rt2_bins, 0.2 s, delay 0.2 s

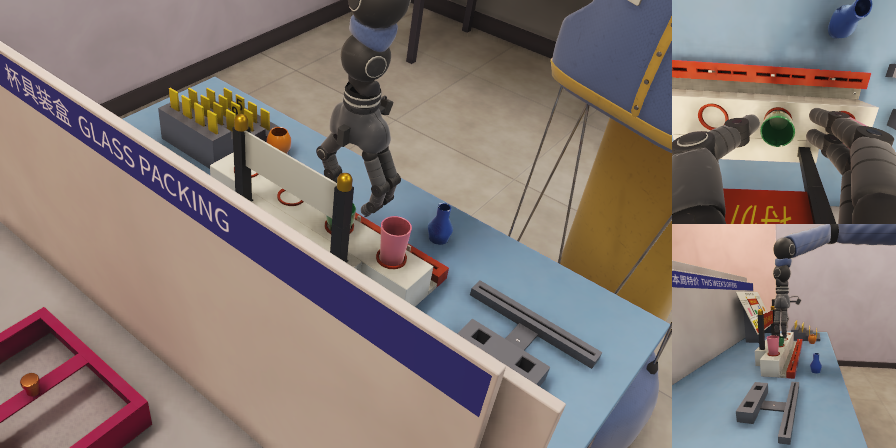R 702 -111 149, 0 0 -100, -26 97 1, 62, tips 0 -43 176, 15 42 178, -15 42 178. Base. Camera 1329 681 942, -45 -61 -65, -83 56 6

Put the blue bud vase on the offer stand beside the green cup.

0 91 134 124 128 127 129 178 128 127 128 128 128 128 128 128 128 128 128 128
